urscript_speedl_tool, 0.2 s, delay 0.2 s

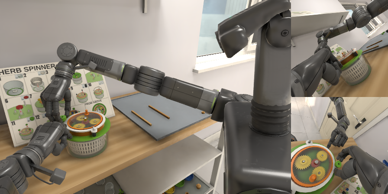R -284 337 579, 0 100 -1, -26 0 -97, 31, tips 15 24 124, 24 70 125, 7 70 125, -10 40 66, -21 38 59. L -240 371 504, 12 64 76, -10 77 -63, 0, tips 21 -44 80, 17 -51 125, 6 -44 74, -10 -40 66, -22 -39 60. Base. Camera 467, 1 40 92, 100 -2 0

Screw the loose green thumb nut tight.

speedl(in_tool([-0.004, 0.003, -0.002, 0.00, 0.00, 0.00]), a=5) # right
rq_move(189) # right
set_thumb([0.003, 0.024, -0.002]) # right
set_index([-0.004, -0.023, 0.000]) # right
set_middle([-0.005, -0.022, 0.000]) # right
set_ring([0.000, 0.000, 0.000]) # right
set_little([0.000, 0.000, 0.000]) # right
speedl(in_tool([0.000, 0.000, 0.000, 0.00, 0.00, 0.00]), a=5) # left
rq_move(255) # left
set_thumb([0.000, 0.000, 0.000]) # left
set_index([0.000, 0.000, 0.000]) # left
set_middle([0.000, 0.000, 0.000]) # left
set_ring([0.000, 0.000, 0.000]) # left
set_little([0.000, 0.000, 0.000]) # left
set_base([0.000, 0.000, 0.00])
